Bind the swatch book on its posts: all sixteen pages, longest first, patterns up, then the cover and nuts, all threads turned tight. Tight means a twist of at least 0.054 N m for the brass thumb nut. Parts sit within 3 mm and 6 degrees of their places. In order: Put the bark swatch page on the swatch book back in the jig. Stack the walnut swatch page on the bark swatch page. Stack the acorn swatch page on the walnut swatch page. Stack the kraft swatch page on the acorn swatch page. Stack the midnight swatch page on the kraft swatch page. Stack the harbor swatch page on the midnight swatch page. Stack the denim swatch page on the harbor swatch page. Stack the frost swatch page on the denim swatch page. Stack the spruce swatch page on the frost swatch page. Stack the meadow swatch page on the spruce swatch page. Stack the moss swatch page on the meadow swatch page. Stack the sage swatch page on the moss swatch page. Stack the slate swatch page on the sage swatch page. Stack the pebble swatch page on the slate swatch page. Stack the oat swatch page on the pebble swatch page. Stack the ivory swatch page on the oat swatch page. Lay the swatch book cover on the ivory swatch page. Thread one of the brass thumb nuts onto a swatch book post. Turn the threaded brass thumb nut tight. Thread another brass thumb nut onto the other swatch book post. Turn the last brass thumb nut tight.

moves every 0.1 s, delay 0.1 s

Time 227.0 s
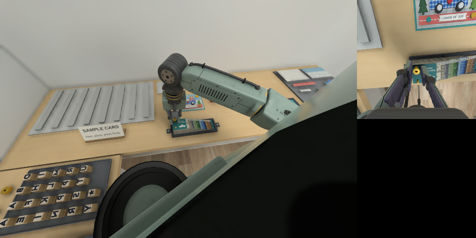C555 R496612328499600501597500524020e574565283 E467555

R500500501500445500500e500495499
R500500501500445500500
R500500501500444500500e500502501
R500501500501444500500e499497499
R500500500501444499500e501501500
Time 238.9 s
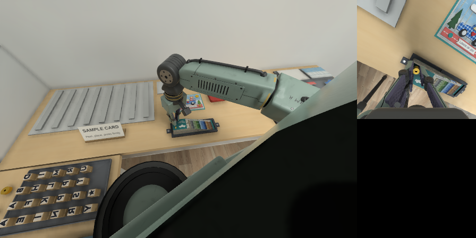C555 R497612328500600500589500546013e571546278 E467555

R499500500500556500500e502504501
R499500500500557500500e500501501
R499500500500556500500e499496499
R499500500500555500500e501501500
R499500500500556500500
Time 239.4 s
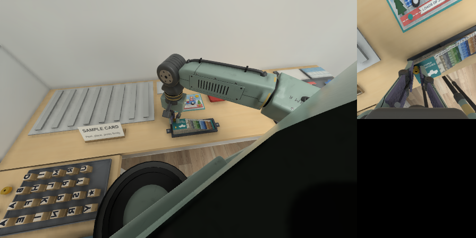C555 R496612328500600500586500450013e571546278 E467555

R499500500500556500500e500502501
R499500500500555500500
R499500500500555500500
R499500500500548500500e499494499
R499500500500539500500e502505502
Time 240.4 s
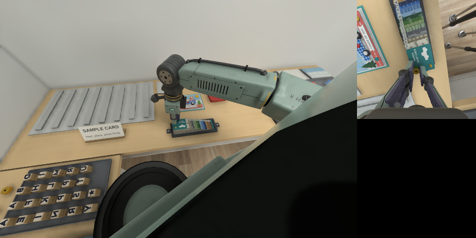C555 R496612328500600500487500401013e571544278 E467555

R500500500500482500506
R500500500500466500500
R500500500500453500500
R500500500500447500500e504521506
R500500500500446500500
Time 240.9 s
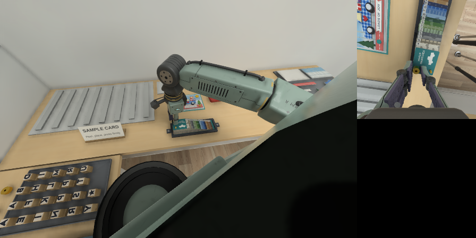C555 R496612328500600500557500418020e573553280 E467555

R500500500500445500500
R500500500500444500500e502520506
R501500501500446500500
R501500500500445500500
R500500500500446500500e500516505
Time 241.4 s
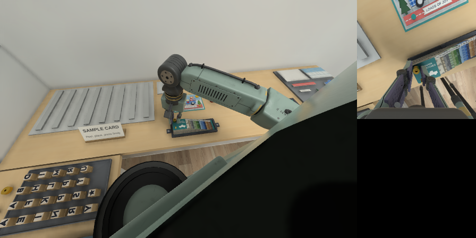C555 R497612328499600500600501492020e574564283 E467555

R500500500500445499500e500502502
R500500501500445499500e500494500
R500500501500446500500
R500500501500446500500e500502501
R500500500500445500500e500496499
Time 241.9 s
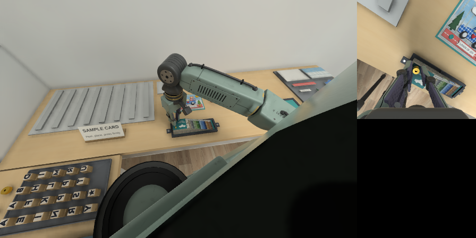C555 R496612329500600500562500579020e574566284 E467555

R500500500500446500500
R499500500500445500500e501501500
R499501501500445500500e501497499
R500500500500445500500e500499500
R500500500500445500500e500497499
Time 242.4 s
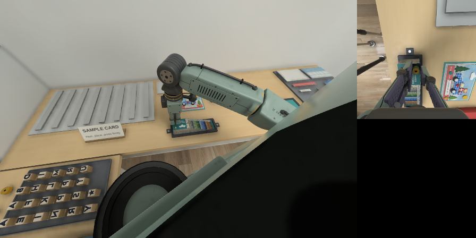C555 R496612329500600500460500592020e573565284 E467555

R500500500500447500500e500496499
R500500499500453500500
R499500500500462500500
R499500500500477500500e501508502
R500500500500491500500
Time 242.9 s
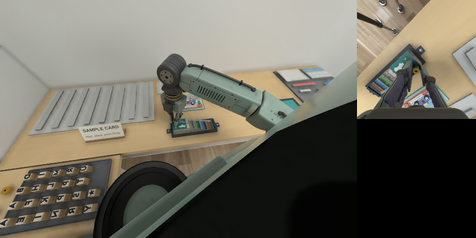C555 R496612329500600500413500550020e573567285 E467555

hold
hold
R500500500500508500489
R500500500500518500500
R500500500500533500500e502489495
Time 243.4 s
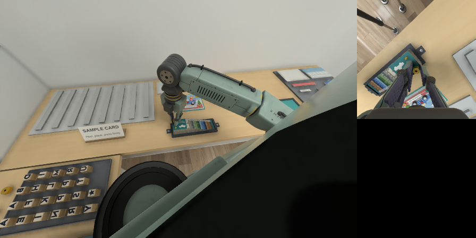C555 R496612329500600500419500558015e573567284 E467555

R500500500500547500500
R500500500500553500500e500479493
R500500500500552500494
R500500500500539500500
R500500500500527500500
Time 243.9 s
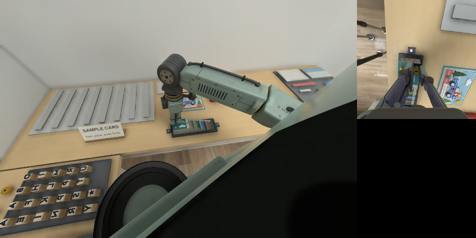C555 R496612329500600500488500599013e573558282 E467555

R500500500500520500500e499490497
R500500500500518500504
R500500500500518500500
R500499500500520500500
R500499500500532500500e498487496
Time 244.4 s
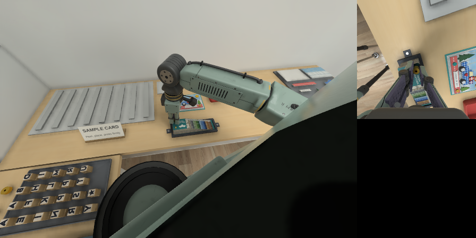C555 R496612328500600500523500597013e573554280 E467555

R500500500500546500500
R500499500500553500500e496478493
R500499500500552500500
R499500500500540500500e499491497
R500499500500526500500e502506501
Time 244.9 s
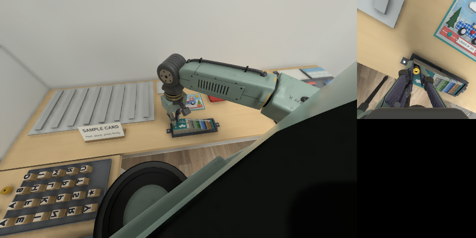C555 R497612328500600500587500549013e571546278 E467555

R500499500500520500500
R500500500500518500500
R499500500500518500500
R500499500500520500500
R499499500500532500500e501502501
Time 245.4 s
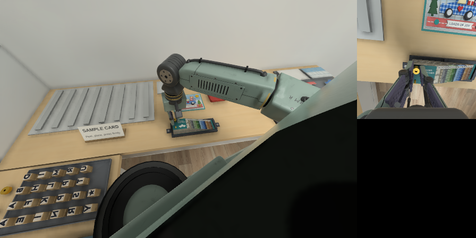C555 R496612328500600500599500515013e571545278 E467555

R499499500500546500500
R499500500500554500500e501502501
R499500500500552500500e502503500
R499499500500541500500
R500500500500481500500e499497499
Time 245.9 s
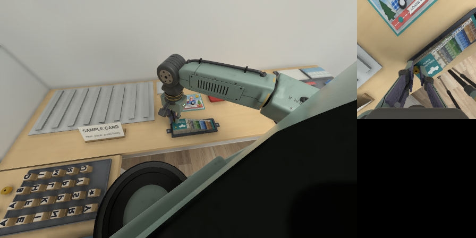C555 R496612328500600499578499438014e571546278 E467555

hold
hold
hold
hold
R500500500500507500500
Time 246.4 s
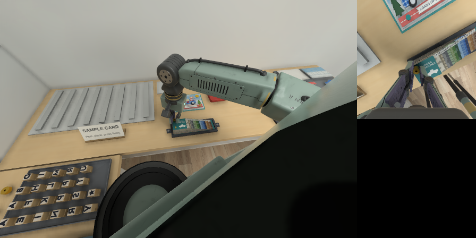C555 R496612328500600500593500463013e571545278 E467555

R500500500500516500500
R500500499501522500500e502506500
R500500500501525500500e504510501
R500500500500525501500
R500500500499522501500
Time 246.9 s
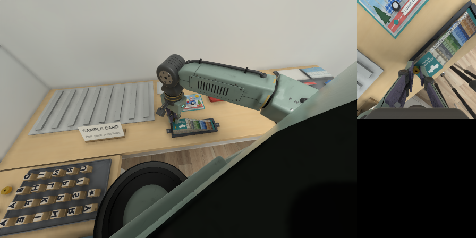C555 R496612328500600500574500433014e572547278 E467555

R500500500500514500500
hold
hold
R500500500500500500510
hold
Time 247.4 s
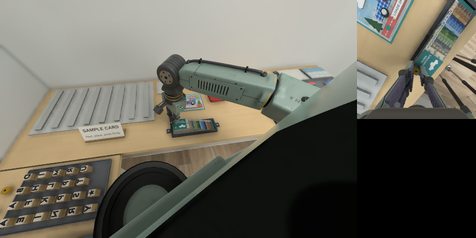C555 R496612328500600500566500424014e571546278 E467555

hold
hold
hold
hold
R500495500
R500488500
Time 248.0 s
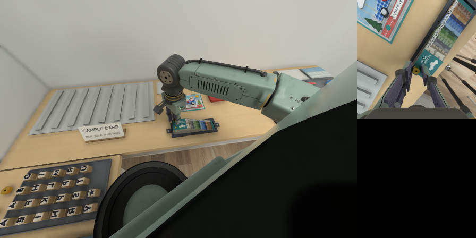C555 R496612328500600500565500424024e571545277 E467555

R500476502500499500500
R500468505500496500500e500504505
R500464513500490500500e498508513
R499465523500482500500e493504520
R499473534499474500500e488499526
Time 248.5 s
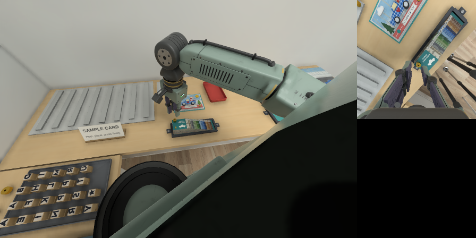C555 R496596333500600501575501434024e570546281 E467555

R499483542500468500500e486500529
R499492549500462500500e484506534
R499498551500460499500e483512536
R499501553501459499500e481515537
R499501553501459500500e479513535
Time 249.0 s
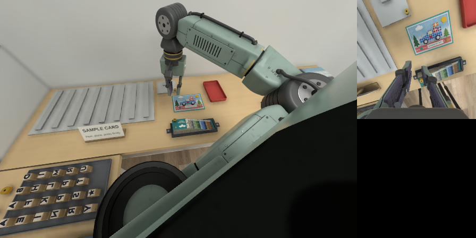C555 R496591358500600499600500495024e561550299 E467555

R499503553501459500500e478506530
R499507552501459500500e476505529
R499515550502461500500e477512528
R500525545501465500500e480517524
R500538537501472499500
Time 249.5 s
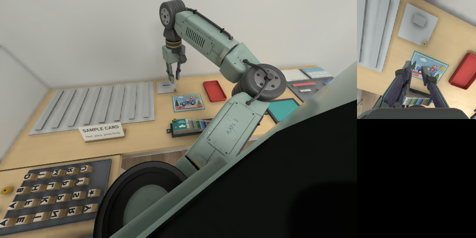C555 R495597384499600499580501560024e549555314 E467555

R500548530502477499500
R499547520502484500500
R500541513501489500500e497520506
R500529508501493500500
R500517505501496500500
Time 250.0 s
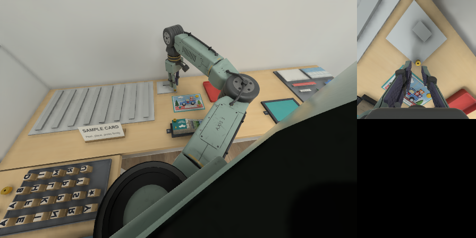C555 R495618394500600500560501580024e545567320 E467555

R500508502
hold
hold
hold
R499503500
R499506501
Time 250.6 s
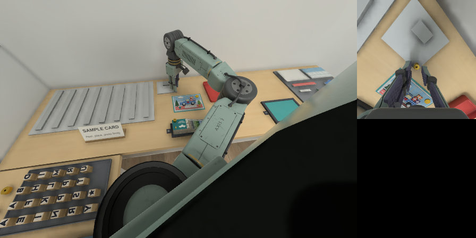C555 R495620394500600500559500581024e546568320 E467555

R500508501
R500508500
R500507500
R500506500
R500504500
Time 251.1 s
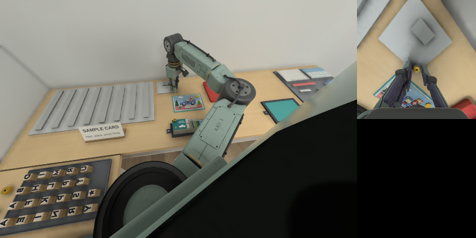C555 R495624395500600500559500581024e546570320 E467555

R500502500
R500501500
R500501500500500500485
R500500500
hold
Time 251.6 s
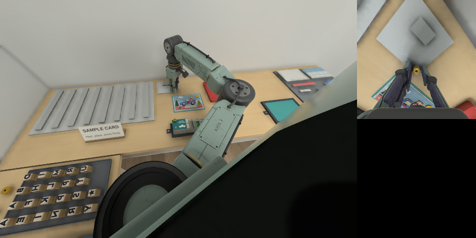C555 R495625395500600500559500581018e546571320 E467555

hold
hold
hold
R500500500500500500494
hold
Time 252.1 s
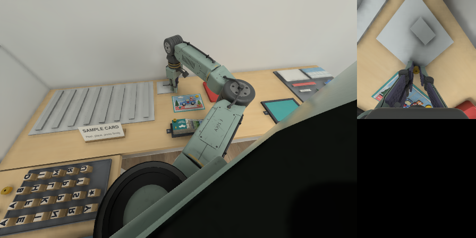C555 R495625395500600500559500581014e546571320 E467555

hold
hold
hold
R500494500
R500486500
R500473500e498484500
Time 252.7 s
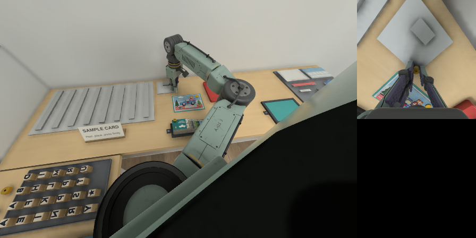C555 R495622395500600500559500581014e545570320 E467555

R500462500e497477499
R500447499500499500500e495472499
R500440497500497500500e492471501
R500444490500490500500e497472496
R500458482499481500500e503473490
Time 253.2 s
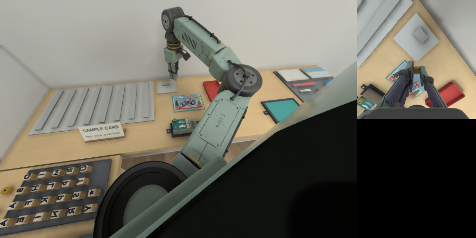C555 R495596393500600500554500584014e543556319 E467555

R500470474499471500500e510475484
R499479468500464500500e515484482
R500489463500460500500e520497482
R500496461499458500500e521497479
R500501460499456500500e520495478
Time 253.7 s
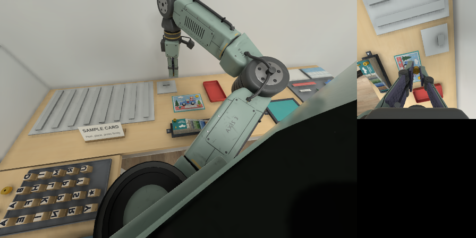C555 R495587376500600501493499600014e552549309 E467555

R500504460499457500500e520502479
R499508460499456500500e520500477
R500511460499456500500e518501478
R500513460499456500500e518508480
R500517460499456500500e518507478
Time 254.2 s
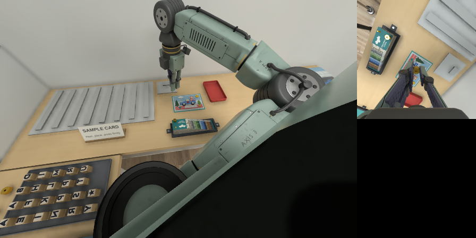C555 R495590355500600501424500565014e562549298 E467555

R500521460499457500500e517508478
R499523460499457500500e517518482
R499523461499457501500e515520483
R500523462499457500500e514510479
R500520466499463500500e511509482
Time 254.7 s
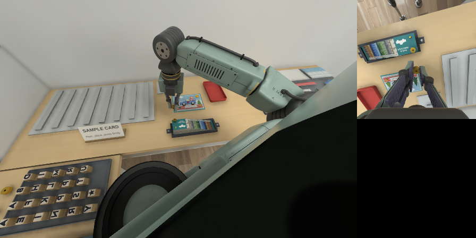C555 R495602334500600500400500493014e570555287 E467555

R500516472499470500500e509514488
R500512481499479500500
R500507489500487500500
R499503495500494500500
hold
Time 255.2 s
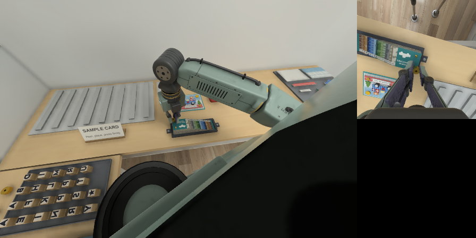C555 R495607325500600500409500460014e573561283 E467555

R500500500
hold
R501500499
R502500496
R503501493
R505501491
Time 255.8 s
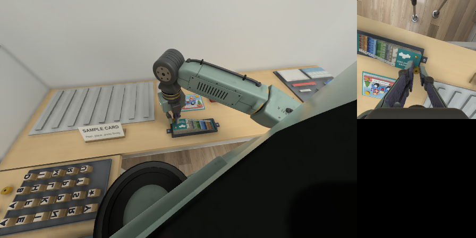C555 R495607324500600500409500460014e574561282 E467555

R505502490
R505502490
R504503491e504501490
R503503495e502501494
R501503497e501500497
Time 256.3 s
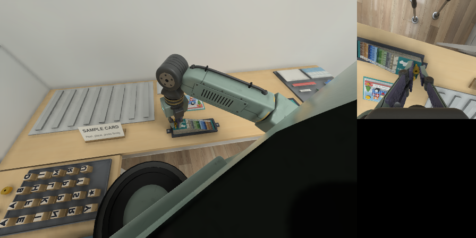C555 R497609320500600500409500460014e576563277 E467555

R500502499
R500502500
hold
R500502500
R500503500
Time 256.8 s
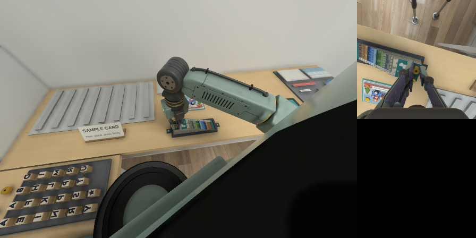C555 R498610319500600500409500460014e576563277 E467555

R500503500
R500503500
hold
R500502500
hold
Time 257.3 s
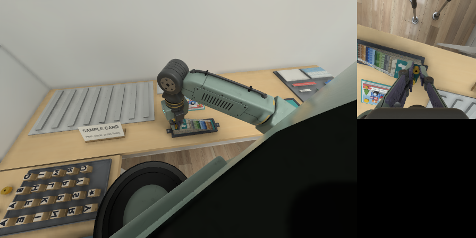C555 R498611319500600500409500460014e576564277 E467555

R500501500
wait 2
R500501500500508501500
R499501501500518501500e500493497
R499501501500533500500
R499501501500545500500e498481495
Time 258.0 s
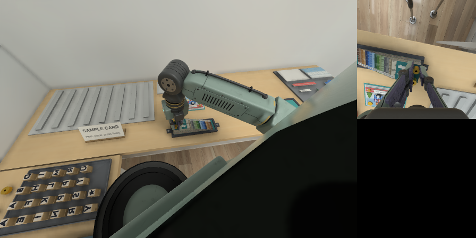C555 R497611319500600500403500476013e576561276 E467555

R500501500500551500500e498478492
R500501500500553500500e498476491
R500501500500553500500e496476492
R500501501500553500500e495476493
R500501501499552501500e494476492
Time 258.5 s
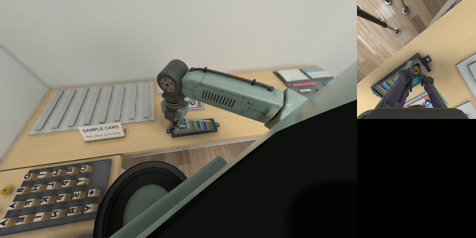C555 R497611320500600500422500563013e574549272 E467555

R500501501500553501500e497487495
R500501500500553500500e499496498
R500501500500554500500e500502501
R500501500500553500500e500501500
R500501500500553500500e501503501
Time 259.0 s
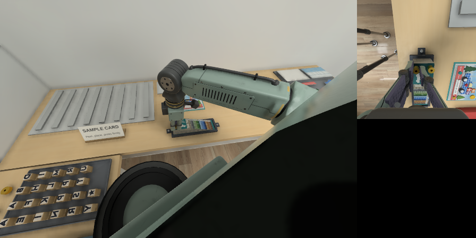C555 R498611320500600500507500600013e574546270 E467555

R500501500500553500500e500501501
R500501500500553500500e500502501
R500501500500553500500e500500500
R500501500499553500500e499496499
R500501500499553500500e500499500
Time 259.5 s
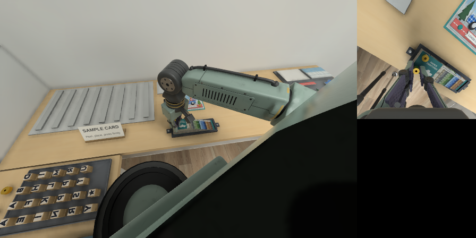C555 R498611320500600500585500552013e573545270 E467555

R500501500500552500500e500499499
R500501500500547500500e502506501
R500500500500538500500
R500500500500522500500
hold
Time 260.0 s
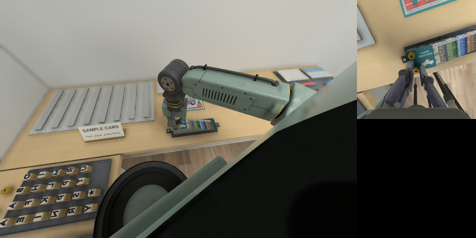C555 R498611319500600500597500475013e573545270 E467555

hold
hold
R500501500500492500510
R500501500500482500506
R500501501500467500500
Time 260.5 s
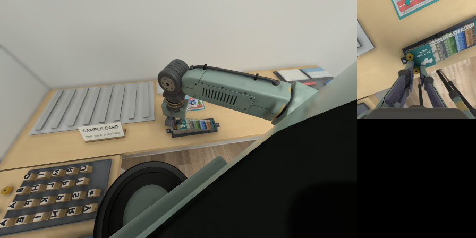C555 R498611320500600500598500480017e574547271 E467555

R500500501500454500500
R499500500500447500500e505523508
R500500500500446500500
R500500500500446500500
R499500500500446500500e501522509
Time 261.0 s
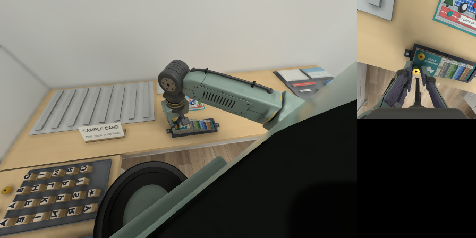C555 R498612320500600500580500560020e576560275 E467555

R499500500500447500500
R499500500500446500500e500513506
R500501500500446500500e499499501
R500500500501447500500e500501500
R500500500501446500500e500496498
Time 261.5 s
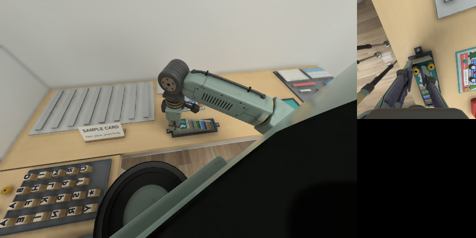C555 R498612320500600500487500599020e576565277 E467555

R499500500500445500500e500500501
R500500499500446500500e500503501
R499500499500447500500e500499500
R500500500500445500500e501501500
R500500500500446500500e500497499
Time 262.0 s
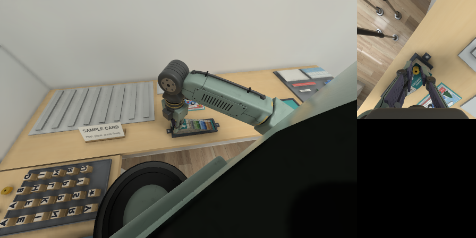C555 R497612319500600500415500553020e576565277 E467555

R500500500500446500500e500500500
R501500499500447500500e500505501
R500500500500454500500e502499498
R500500500500461500500e501496498
R500500500500478500500
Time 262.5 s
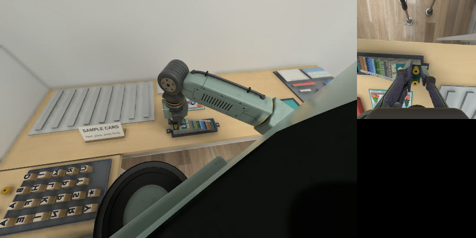C555 R498612319500600500406500467020e576564277 E467555

R500500500500491501500
R500500500
hold
R500500500500502499489
R500500500500508499500
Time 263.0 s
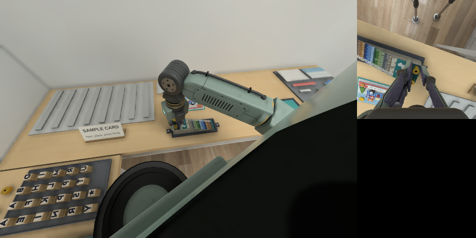C555 R497612319499600500411499454020e576565277 E467555

R500500500500517499500e501490497
R500500499501533500500
R500500500501546500500e499479492
R500500500500552500500
R500500500500554500500e497475492
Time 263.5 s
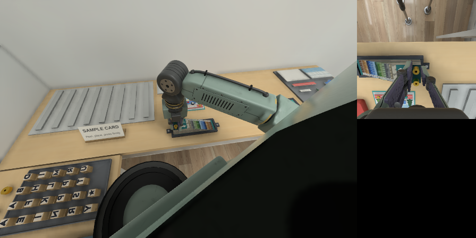C555 R497612319501600501400501505017e575557275 E467555

R500500500500555501500
R500500500500554500500e496474491
R500500501500555500494
R500500501500554500500e496485496
R500500500501554500500e499495498
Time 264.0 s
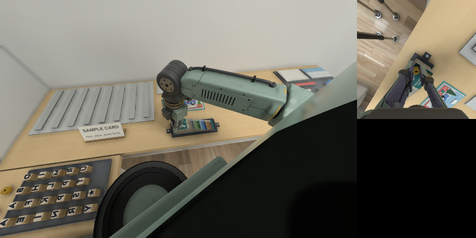C555 R497612319500600500449500586014e573546271 E467555

R500500500501554500500e500501500
R500500500500554500500e500500500
R500500500500555500500e501501500
R501500500500554500500e500500499
R501500500500555500500e501503500
